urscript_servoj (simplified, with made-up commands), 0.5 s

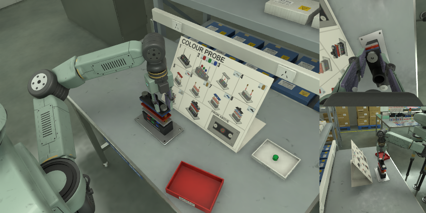R joints -71 107 72 107 68 101 -112, 655 101 162, 0 0 -100, -94 33 -1, 33. Torso joints 588. Base. Camera 267 -413 820, 41 56 -72, 73 -67 -11
servoj([-1.2326, 1.8752, 1.2543, 1.8698, 1.1806, 1.7619, -1.9550])
rq_move(184)
set_torso([0.588])
set_base([0.000, 0.000, 0.0000])

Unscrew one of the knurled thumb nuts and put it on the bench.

servoj([-1.2206, 1.8518, 1.2366, 1.8692, 1.1980, 1.7896, -0.7612])
set_base([0.000, 0.000, -0.0001])
